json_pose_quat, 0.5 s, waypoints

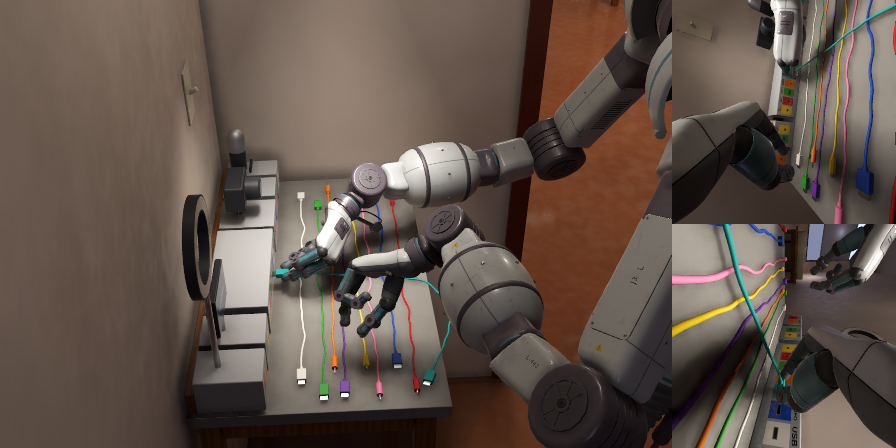R 738 0 44, 81 28 -52, -25 96 14, 3, tips 19 41 153, 25 74 155, 9 56 79. L 554 203 103, 32 55 -77, -90 44 -7, 8, tips 21 -38 153, 23 -78 155, 9 -54 93. Base. Camera 327 1274 1084, 19 -80 -57, -98 -21 -4
{"right": {"position": [0.738, 0.000, 0.044], "rotation": [0.474, -0.077, 0.869, 0.121], "gripper": 0.003, "thumb": [0.019, 0.041, 0.153], "index": [0.025, 0.074, 0.155], "middle": [0.009, 0.056, 0.079]}, "left": {"position": [0.554, 0.203, 0.103], "rotation": [0.303, -0.509, 0.791, 0.153], "gripper": 0.008, "thumb": [0.021, -0.038, 0.153], "index": [0.023, -0.078, 0.155], "middle": [0.009, -0.054, 0.093]}, "base": [0.000, 0.000, 0.000]}

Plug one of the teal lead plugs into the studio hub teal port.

{"right": {"position": [0.740, 0.003, 0.043], "rotation": [0.473, -0.075, 0.869, 0.124], "gripper": 0.000, "thumb": [0.021, 0.061, 0.147], "index": [0.028, 0.054, 0.148]}, "left": {"position": [0.555, 0.203, 0.103], "thumb": [0.021, -0.039, 0.153], "index": [0.023, -0.077, 0.154]}}
